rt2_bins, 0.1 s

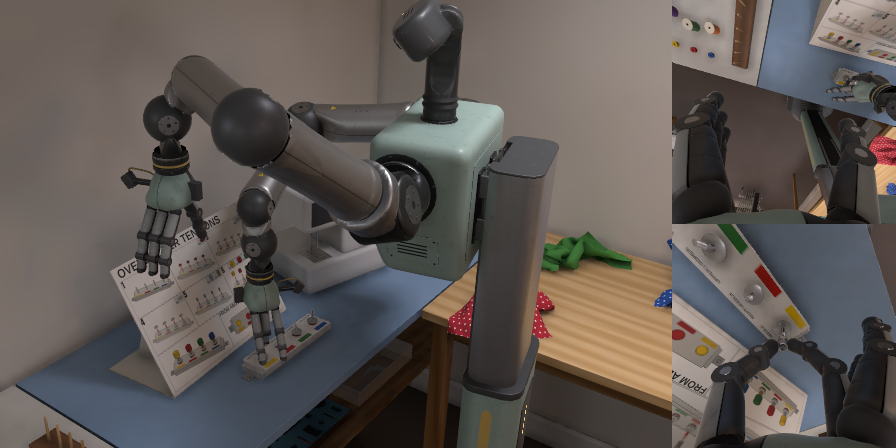R 400 71 84, 0 0 -100, -70 72 0, 8, tips 0 -15 145, 23 89 139, 0 11 147, -23 91 138. L 410 341 428, 0 0 -100, 0 -100 0, 126, tips 0 76 145, 23 -74 147, 0 -74 147, -23 -74 147. Base. Camera -304 1334 1047, 35 -83 -43, -92 -39 2

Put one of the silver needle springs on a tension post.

0 128 128 127 128 128 128 255 128 128 128 128 128 128 128 128 128 128 128 128 128 128 128 128 128 128 0 128 128 128 128 128 128 128 128 128 128 128 128 128 128 128
